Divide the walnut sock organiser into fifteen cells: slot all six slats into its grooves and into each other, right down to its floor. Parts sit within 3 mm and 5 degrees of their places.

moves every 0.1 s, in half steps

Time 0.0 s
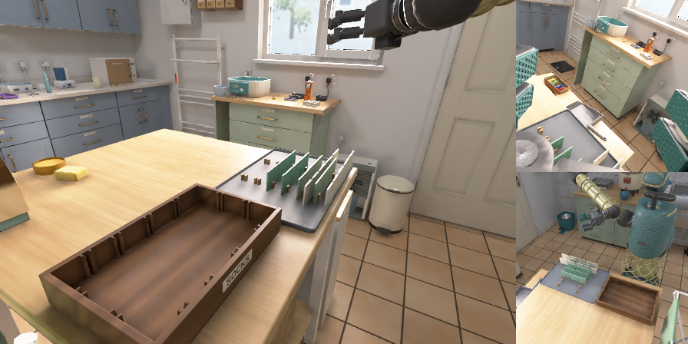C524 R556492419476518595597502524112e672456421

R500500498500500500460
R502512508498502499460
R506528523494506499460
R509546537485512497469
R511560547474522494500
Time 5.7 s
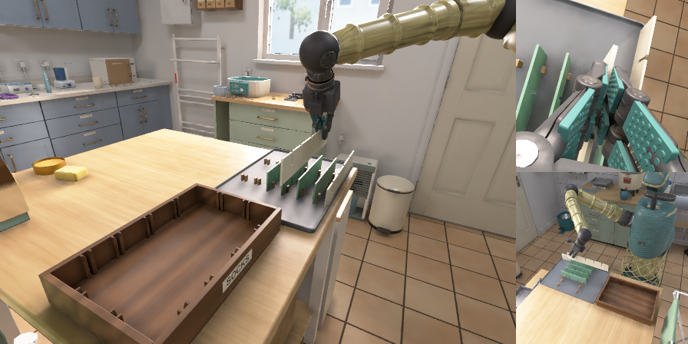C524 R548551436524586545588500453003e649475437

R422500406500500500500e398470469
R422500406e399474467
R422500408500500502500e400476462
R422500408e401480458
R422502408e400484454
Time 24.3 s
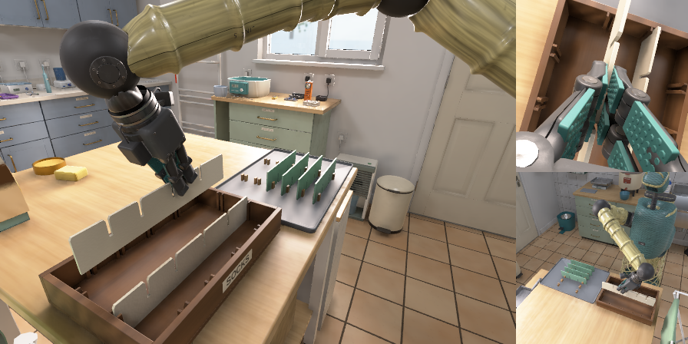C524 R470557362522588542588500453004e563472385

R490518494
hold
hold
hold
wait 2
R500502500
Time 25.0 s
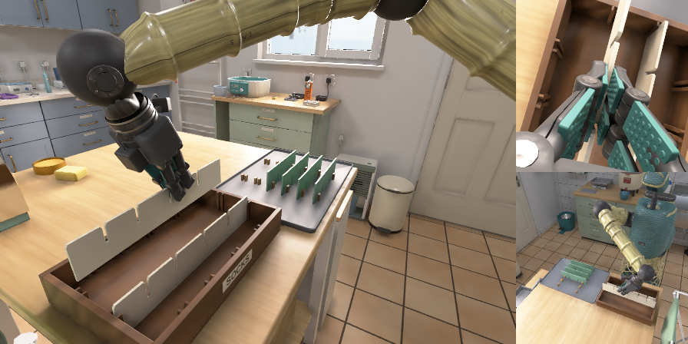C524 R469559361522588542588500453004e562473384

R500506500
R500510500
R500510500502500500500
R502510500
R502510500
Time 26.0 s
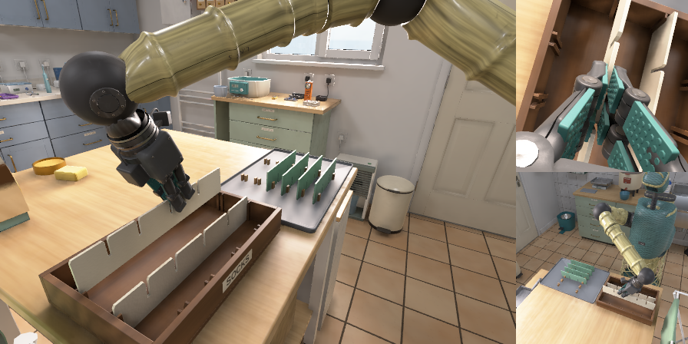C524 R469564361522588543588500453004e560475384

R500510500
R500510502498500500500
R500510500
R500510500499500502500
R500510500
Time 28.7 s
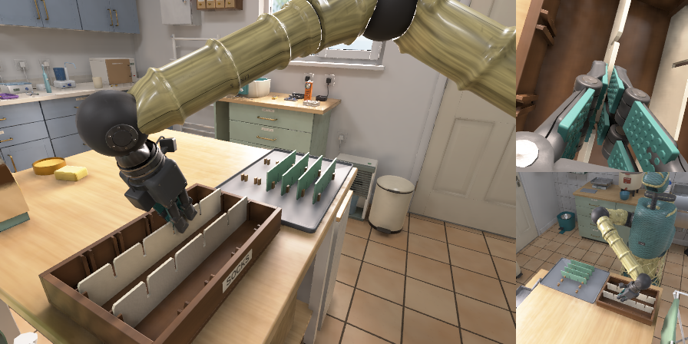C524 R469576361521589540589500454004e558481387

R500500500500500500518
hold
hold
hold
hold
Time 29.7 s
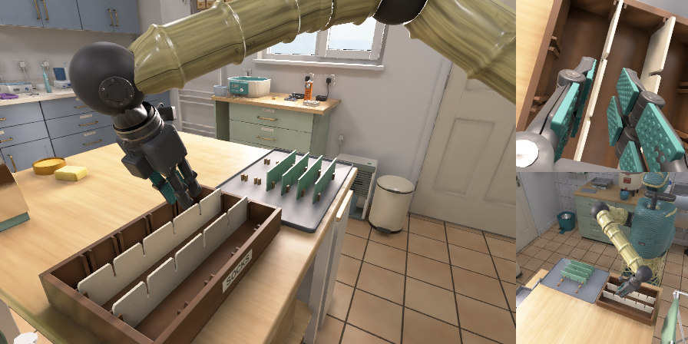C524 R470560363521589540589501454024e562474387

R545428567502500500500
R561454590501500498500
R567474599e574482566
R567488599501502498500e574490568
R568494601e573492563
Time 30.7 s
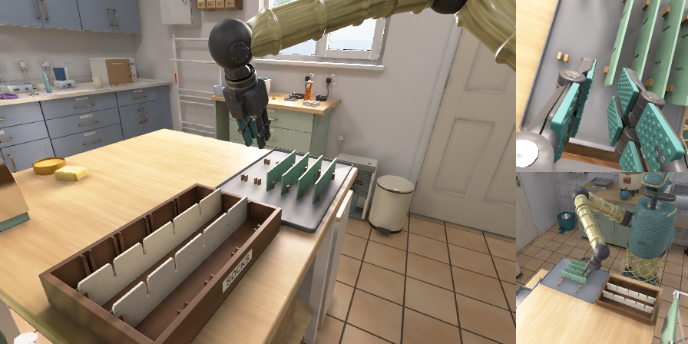C524 R506550417522588542589500454024e604466417

R567500597503500497500e575510546
R561500590
R552498578
R541498558
R528500540
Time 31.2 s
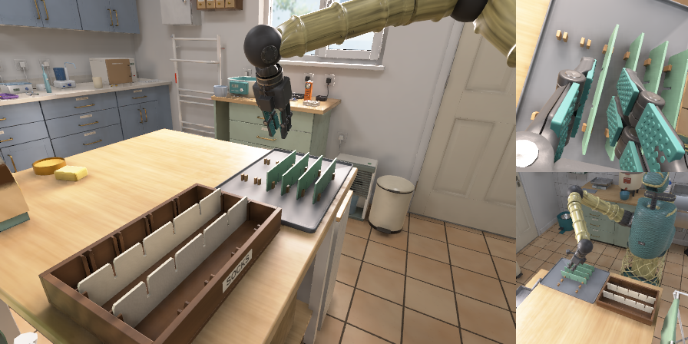C524 R520550438523587543589500454024e621468427

R516500525
hold
hold
hold
hold
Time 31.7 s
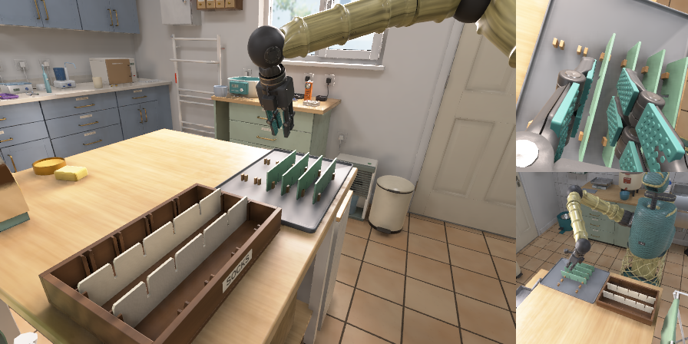C524 R521550440523587543589500454024e624469428

R504522499
R507546496
R509568496
R507580494e488532517
R505574497e485532516
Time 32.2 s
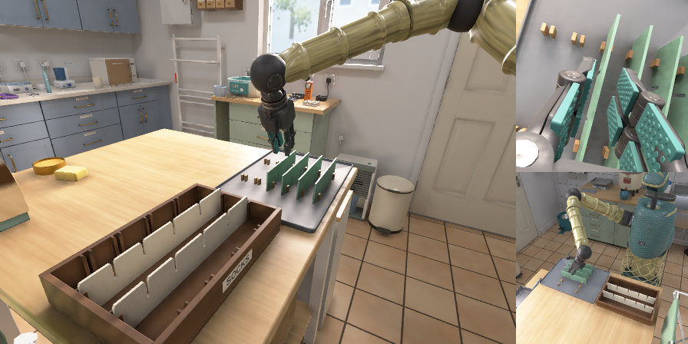C524 R523566439523587544589500454024e622473431

R502562500e486526512
R500542500
R500528498
R500514498
R500506498
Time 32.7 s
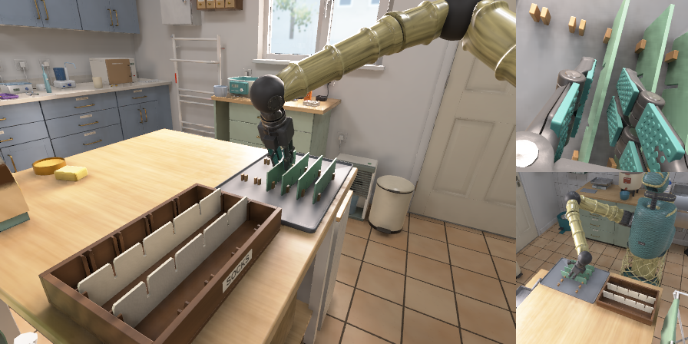C524 R523575439523587544589500454024e619478433

hold
R500500500500500500476
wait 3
R500498498
hold
hold
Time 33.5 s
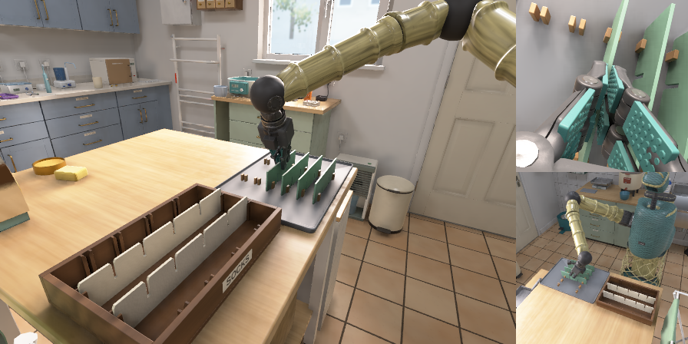C524 R523575439523587543589500454003e619478433

hold
R500476498
R500446498
R501416498
R496402491
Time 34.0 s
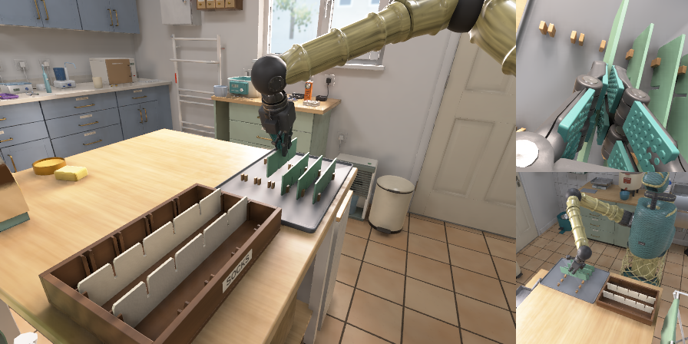C524 R523562439523587543589500454003e622474431

R477414458502492500500e496464474
R456442422501480498500e470470470
R443468401501468498500e457474467
R439484393502458500500e455480468
R439494393500454500500
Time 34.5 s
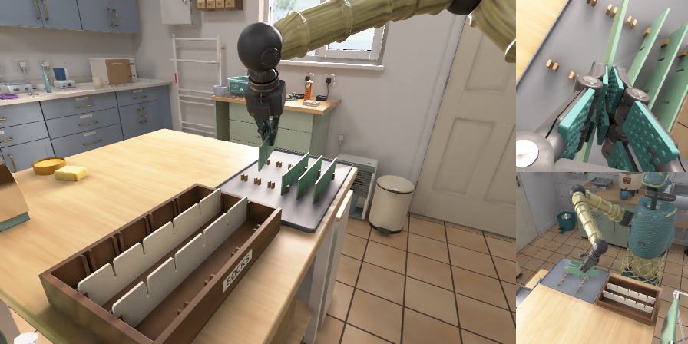C524 R510550416511586549598500479003e615465423

R440498395500454500500
R440500395500454502500
R439502391499452502500
R439500393498452500500
R439502393500452500500e452502473
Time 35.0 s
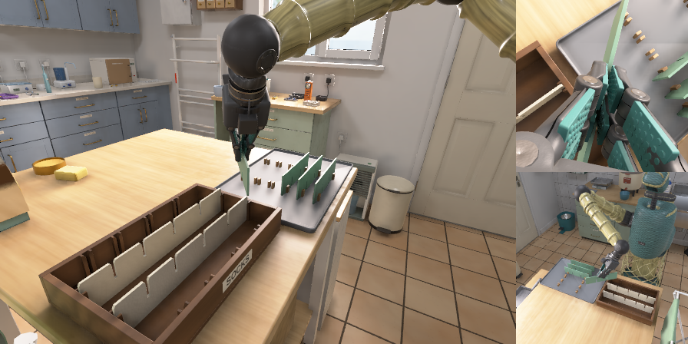C524 R494550387489586550597499523003e602462414

R439502391500454502500e451506475
R439502393499454502500
R439500393498452500500
R439500393500452502500
R439502391500452502500
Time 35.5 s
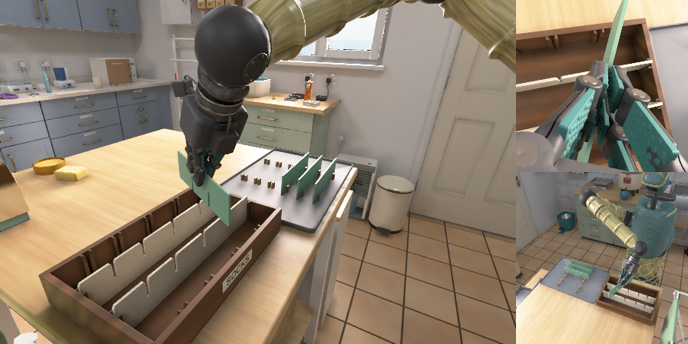C524 R478550357468586541578499562003e588463405

R439502391499452502500
R439504393499454502500
R442506397499456502500
R449512409499466502500
R457514426499476502500
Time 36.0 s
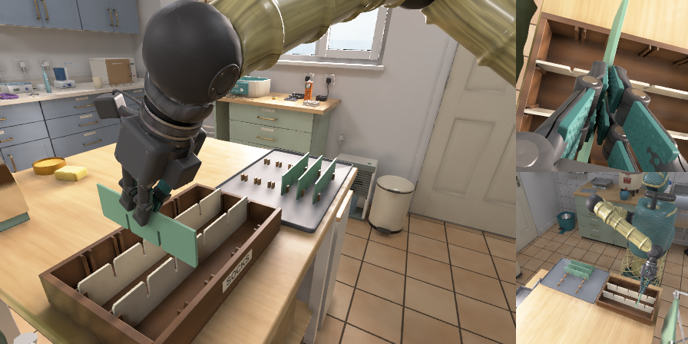C524 R463552330455586526550500586003e574467395

R471520449
R482522469498494500500
R490514486
R497504497
hold
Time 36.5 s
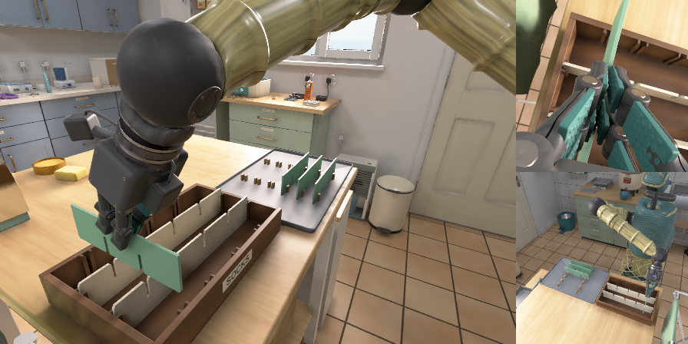C524 R459556324454586523546501589003e568470391

hold
hold
hold
R500500502
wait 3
R500502498
R501506498e496506501
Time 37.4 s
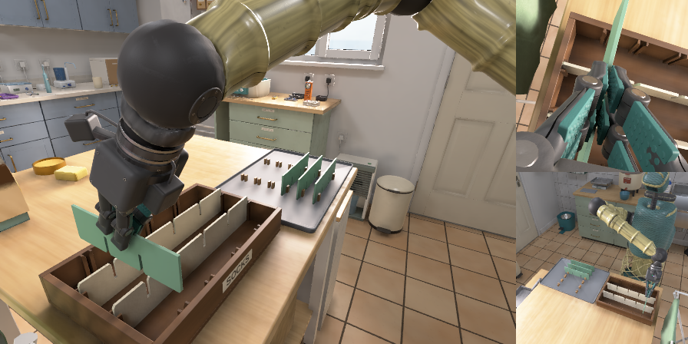C524 R459556324454586523547501589003e568470391

R501510498502500501500e496508501
R501512498e496506499
R501512498
R501510498
R502510500
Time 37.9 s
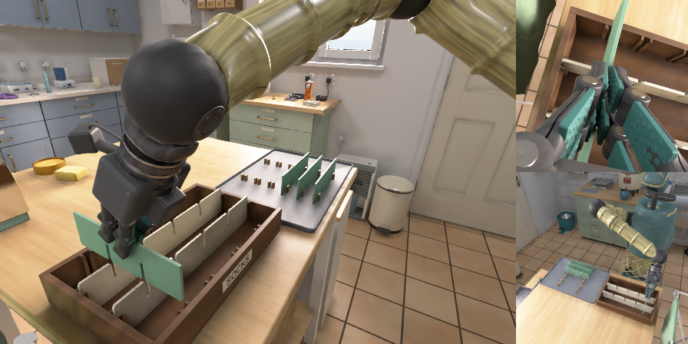C524 R460559324453585524547500588003e567472391

R500510500
R500510500
R500512500
R500512500
R500510500
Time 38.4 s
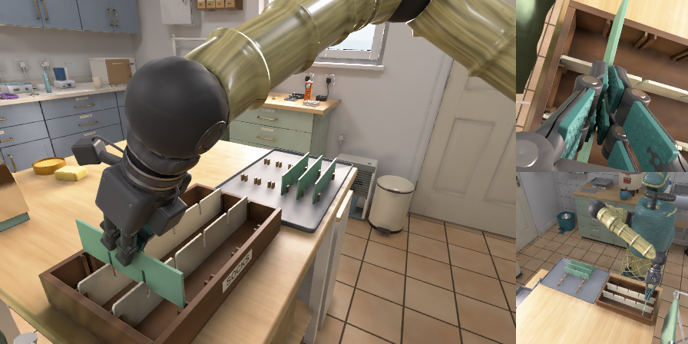C524 R460562324453585524546500589003e566473391

R501508498
R501508498500500498500
R502508500
R500510500500500498500
R498510500500500498500
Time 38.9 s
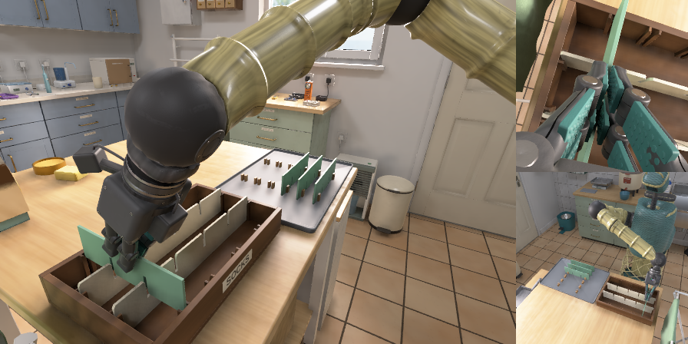C524 R460565324455586524547500588003e565474391

R496510501499500496500
R498512500
R500512500
R502510500
R500510500
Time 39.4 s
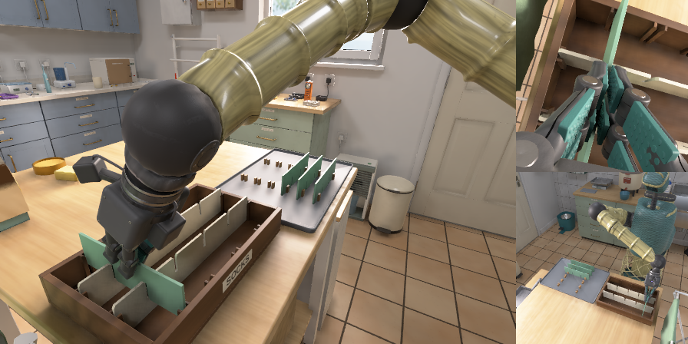C524 R460568324456587523547500588003e564476391

R500510500
R500510500
R500510500
R500512500
R500512500
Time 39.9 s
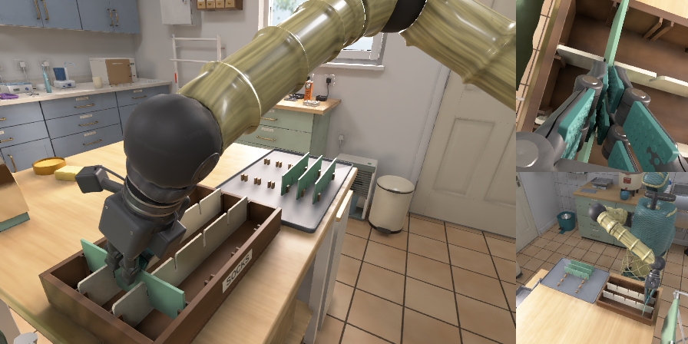C524 R459571324456587523547500588003e563477391

R500512500
R500510500
R500510500
R500510500
R500512500
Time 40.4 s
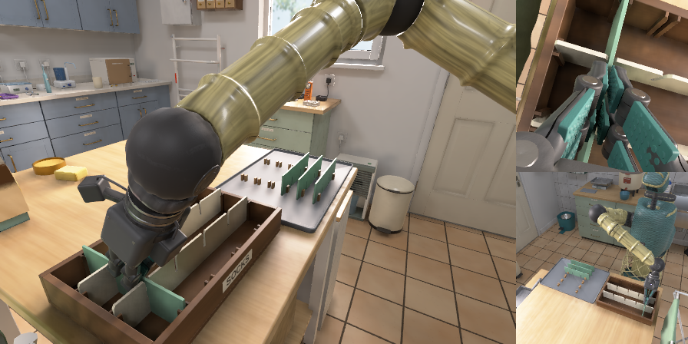C524 R459574324456587523547500588003e562479391

R500512500
R500512500
R500500500
hold
hold
hold
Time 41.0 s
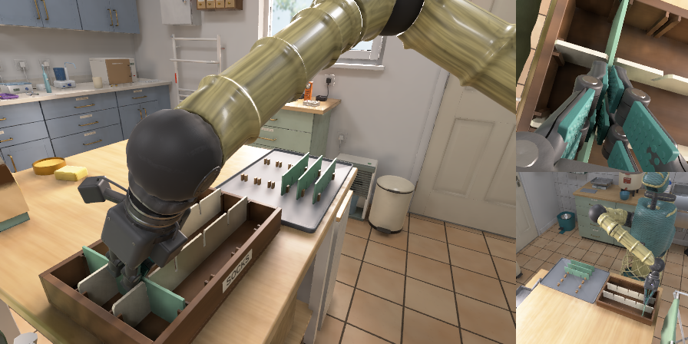C524 R459574324456586523547500589003e562479391

hold
hold
R500500500500500498518
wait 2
R500500500
hold
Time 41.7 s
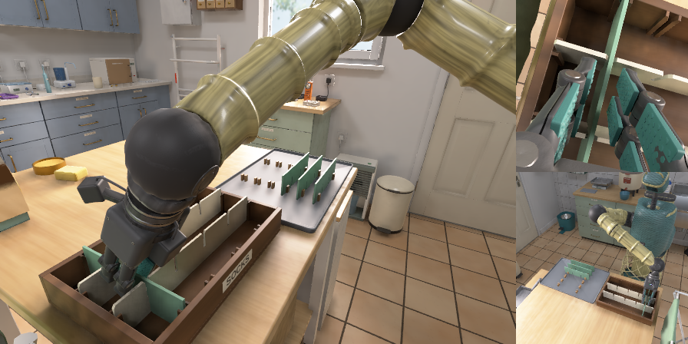C524 R459574324456587523547500588024e562479391

R502484500
R502460500
R506432507500502500500
R512412516498506500500
R528416540498514500500
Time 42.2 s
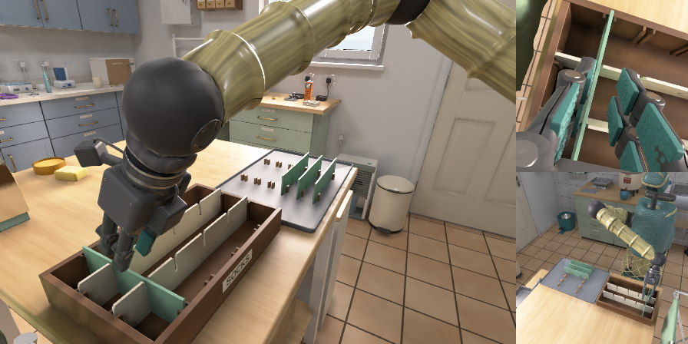C524 R461561326456587524548500588024e567473392

R547436573500528500500
R557460591500538500500
R563478598500542498500
R565490599501544498500
R565496599501546498500
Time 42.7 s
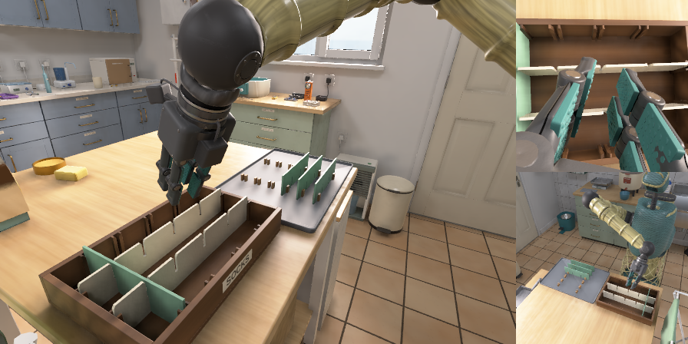C524 R476550349467587536574501567024e584464401

R566498601500546498500e552490537
R566500601500546498500e553496539
R566502601502546500500e551496533
R565502599502546500500
R567500599501546498500
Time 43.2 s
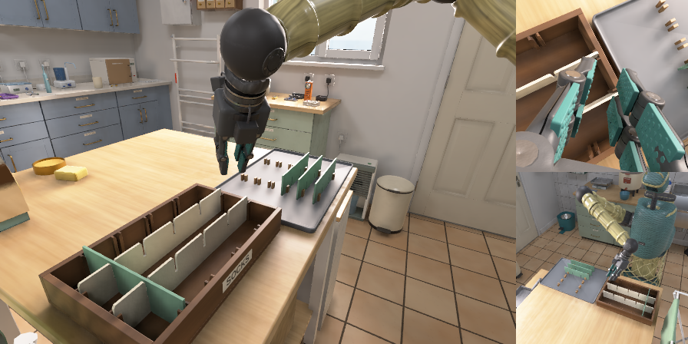C524 R494550377484587546595501530024e599462411

R568500601500546498500
R566500601500546498500
R565500599501546498500e551508533
R565500599502546500500
R565500599500546500500
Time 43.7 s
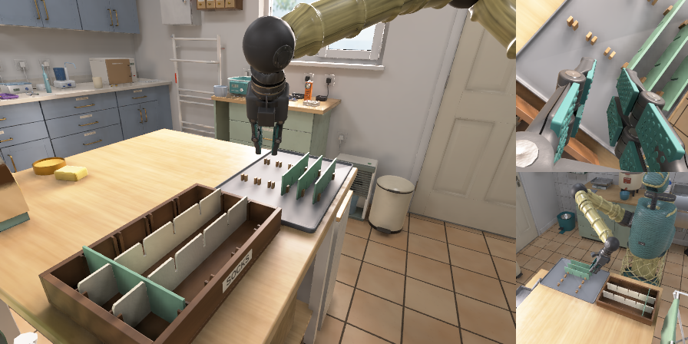C524 R512550404505588548599501488024e615463421

R567500599500544498500
R564502596501542498500
R556502587502534500500e547514526
R549500575502524500500e545516526
R538500557500514498500
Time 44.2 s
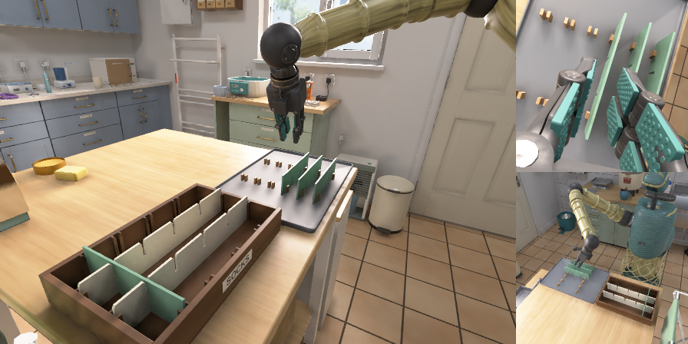C524 R526550427520588543591500458024e629466428

R526500541500506498500
R514500523502502500500
hold
hold
hold
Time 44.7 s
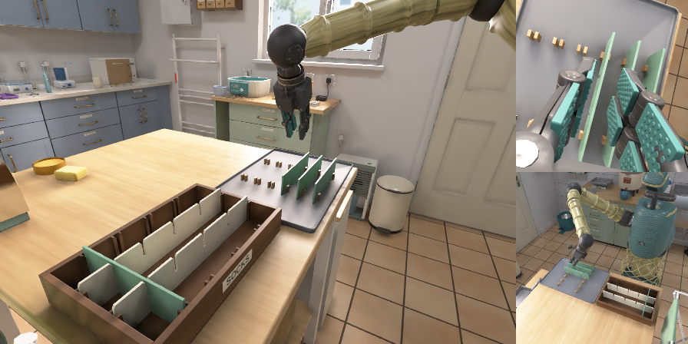C524 R531550435522588543589500453024e633468430

hold
R503522497
R507548496
R507570496
R507580496
